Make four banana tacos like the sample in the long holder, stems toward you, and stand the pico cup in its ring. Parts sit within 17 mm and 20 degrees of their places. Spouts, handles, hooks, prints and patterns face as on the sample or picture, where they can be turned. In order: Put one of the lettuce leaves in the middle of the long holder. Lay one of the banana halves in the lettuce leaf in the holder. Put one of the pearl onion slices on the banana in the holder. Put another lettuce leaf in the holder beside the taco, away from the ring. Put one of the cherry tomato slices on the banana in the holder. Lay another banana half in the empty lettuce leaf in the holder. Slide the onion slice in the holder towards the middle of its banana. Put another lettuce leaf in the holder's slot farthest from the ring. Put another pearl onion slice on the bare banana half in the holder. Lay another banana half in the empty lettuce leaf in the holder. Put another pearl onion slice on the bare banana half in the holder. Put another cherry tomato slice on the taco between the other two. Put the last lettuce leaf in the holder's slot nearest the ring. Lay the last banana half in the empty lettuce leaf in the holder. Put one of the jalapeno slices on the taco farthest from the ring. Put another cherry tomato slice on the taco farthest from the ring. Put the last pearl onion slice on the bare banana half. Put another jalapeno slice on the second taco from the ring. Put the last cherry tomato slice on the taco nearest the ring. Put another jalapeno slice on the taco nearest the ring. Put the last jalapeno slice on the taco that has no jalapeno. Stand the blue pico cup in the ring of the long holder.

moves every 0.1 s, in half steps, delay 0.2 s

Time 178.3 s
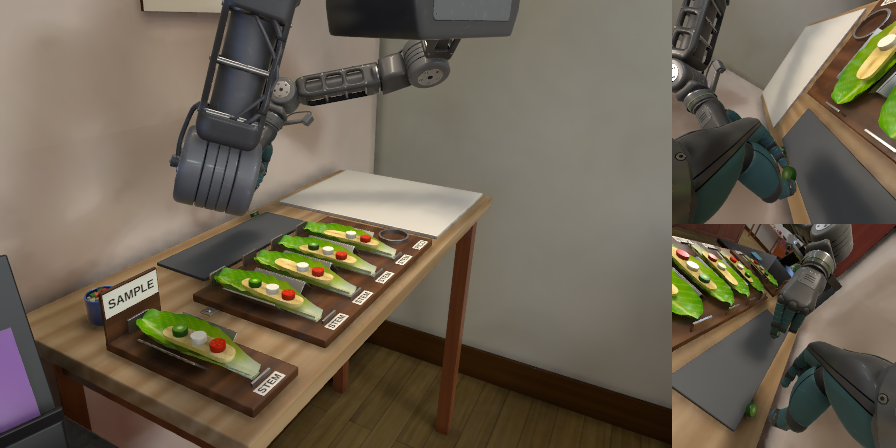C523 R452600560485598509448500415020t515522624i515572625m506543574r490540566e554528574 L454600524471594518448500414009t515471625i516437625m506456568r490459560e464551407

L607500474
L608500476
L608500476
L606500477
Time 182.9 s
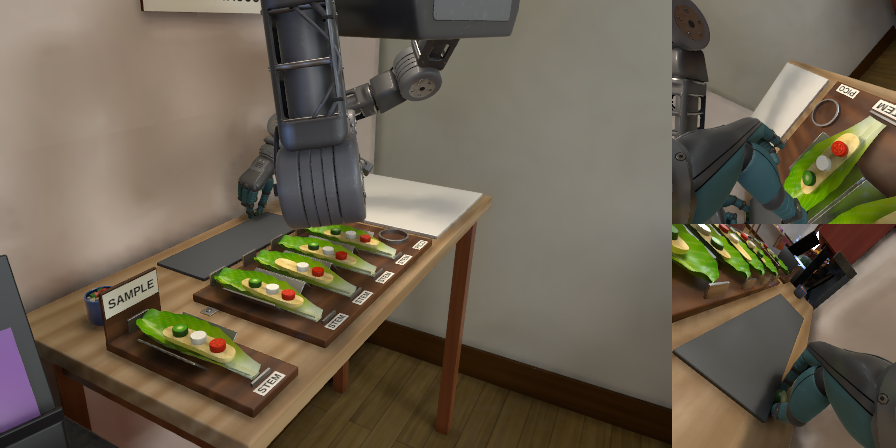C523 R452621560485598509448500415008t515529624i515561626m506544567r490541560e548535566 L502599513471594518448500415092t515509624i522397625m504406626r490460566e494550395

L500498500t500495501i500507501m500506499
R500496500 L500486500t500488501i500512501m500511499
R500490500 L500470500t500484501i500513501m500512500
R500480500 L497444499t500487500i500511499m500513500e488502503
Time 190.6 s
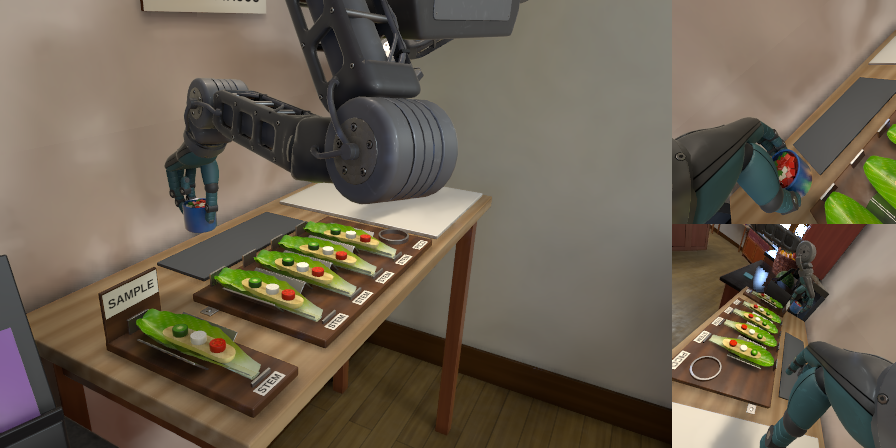C523 R519574559500600501428500431062t515494624i515599625m507544574r490540566e609477581 L446583467500600500567500426051t515487624i524420625m506421625r490459559e512534373

R502498505 L597500560502526499500e488504497
L596500558500528500500
L598500559499528498500
L599498561501526497500e496516521
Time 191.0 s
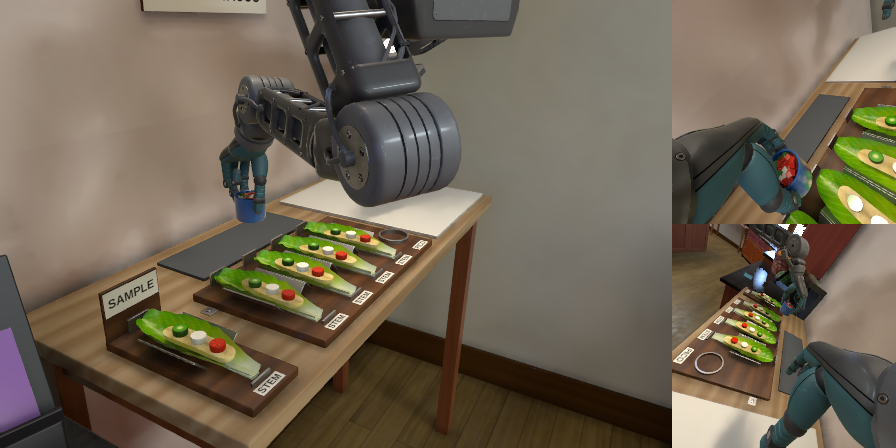C523 R520574561500600500428500431062t515494624i515599625m507544574r490540566e610476581 L466583479499600500551500414051t515487624i524420625m506421625r490459559e512534374

L597500560502526499500e483520521
L596498558502526499500e486524528
L598500559500526500500e479530536
L599500561499526498500e464536542
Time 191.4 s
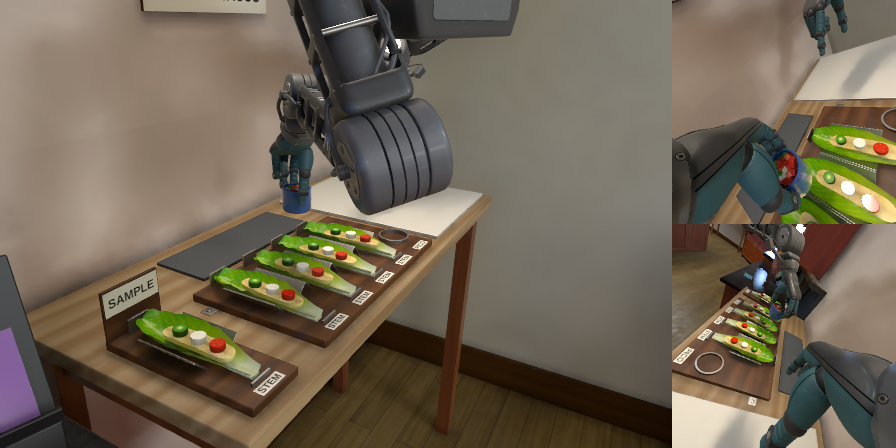C523 R520574561500600500428500431062t515494624i515599625m507544574r490540566e610476581 L486583491499600500534500406051t515487624i524420625m506421625r490459559e511538379

L597504560502526499500e443542549
L594510559502526499500e453540556
L595520556499526498500e484530562
L596526558499526498500
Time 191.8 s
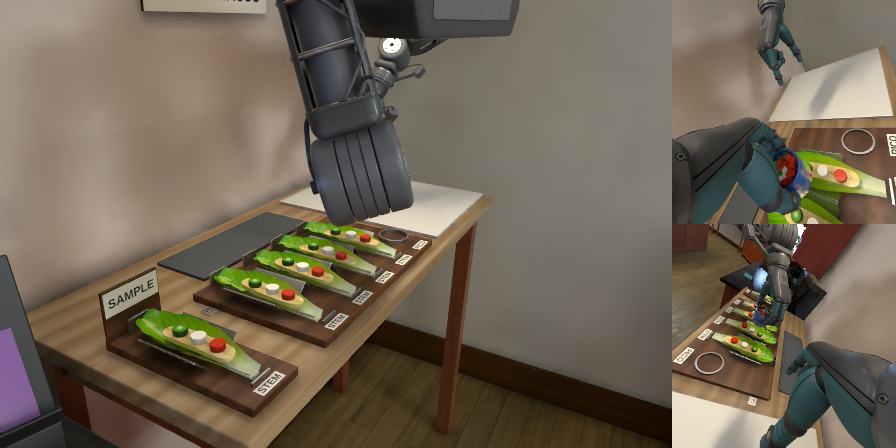C523 R520574561500600500428500431062t515494624i515599625m507544574r490540566e610476581 L507584503499600500516500401051t515487624i524420625m506421625r490459559e503546389

L593532557501524497500
L584536552501518497500
L575536545501510497500
L557530534
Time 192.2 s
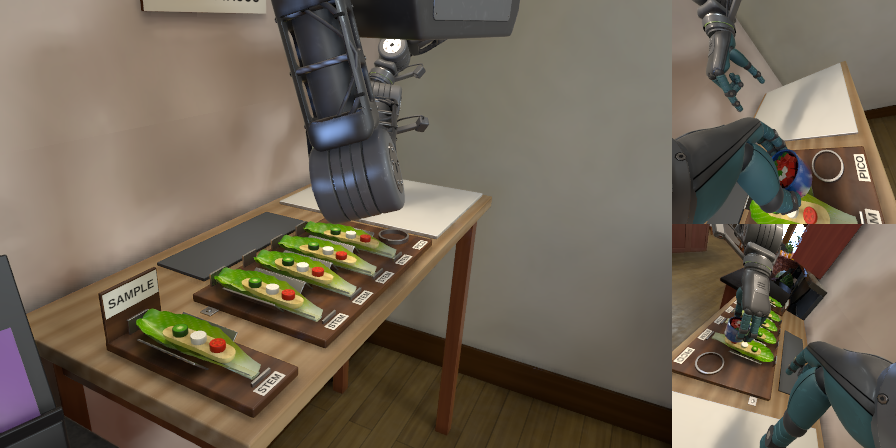C523 R520574561500600500428500431062t515494624i515599625m507544574r490540566e610476581 L526591514500600499500499400051t515487624i524420625m506421625r490459559e506549402

L534520522500502500500
L513510510
L503502503
L500498500502500499500
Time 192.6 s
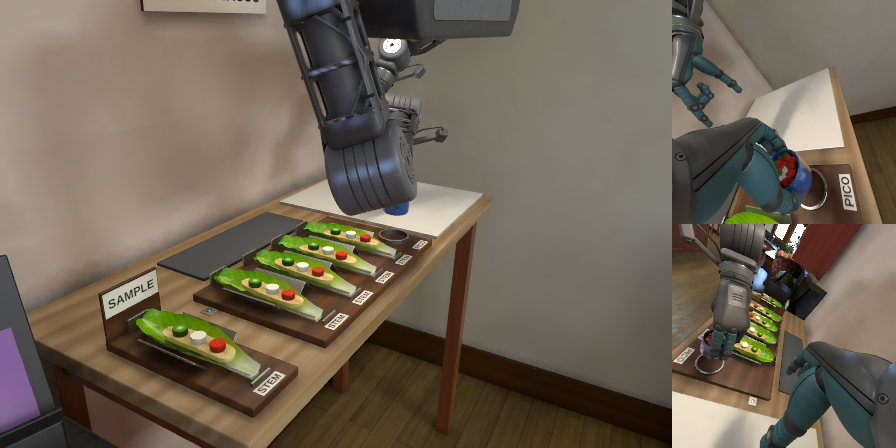C523 R520574562500600500428500431062t515494624i515599625m507544574r490540566e610476581 L534596520500600499498499400051t515487624i524420625m506421625r490459559e510549408

hold
hold
L500512500
L500526500
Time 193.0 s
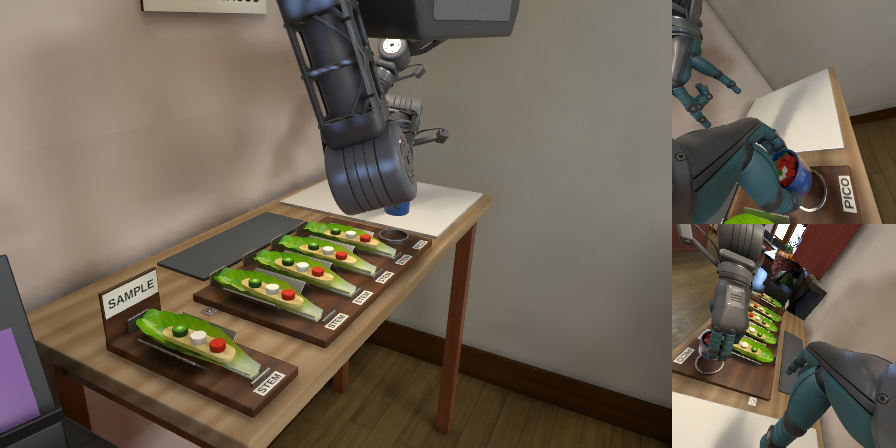C523 R520574561500600500428500431062t515494624i515599625m507544574r490540566e610476581 L534596520500600500498500400051t515487624i524420625m506421625r490459559e510549408

L500544500
L498552501
L500544500
L500528500
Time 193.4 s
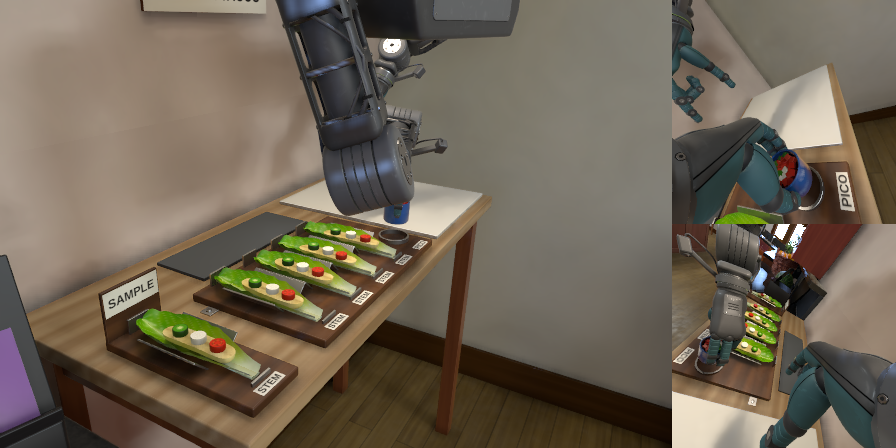C523 R520574561500600500428500431062t515494624i515599625m507544574r490540566e610476581 L534604520500600500498500400051t515487624i524420625m506421625r490459559e509550408

L500520500t502494500i499504500m500503499
L500518500
L500516500
L500514500t500495500i499503500m500502500
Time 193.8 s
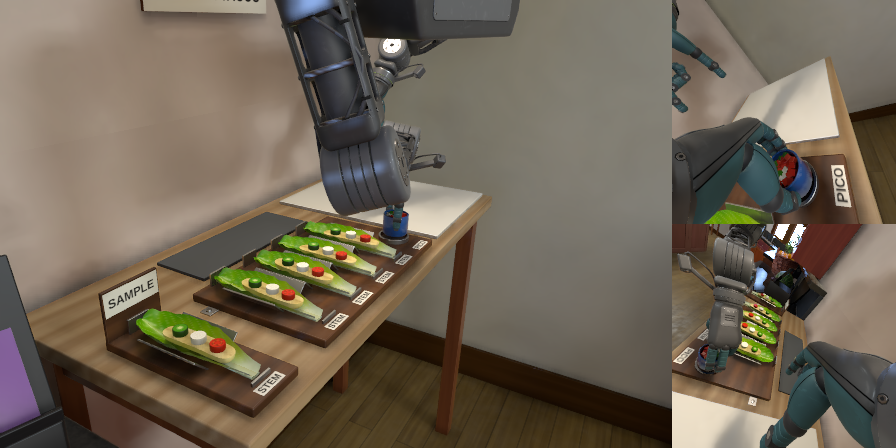C523 R520574561500600500428500431062t515494624i515599625m507544574r490540566e610476581 L534609520500600500498500400051t516487624i524420626m506421625r490459559e508550409

L500510500t500498500i500501500m500501500
L500506500t500501500i500499500m500499500
Lt500503500i500497500m500496500
Lt500505500i500495500m500494500
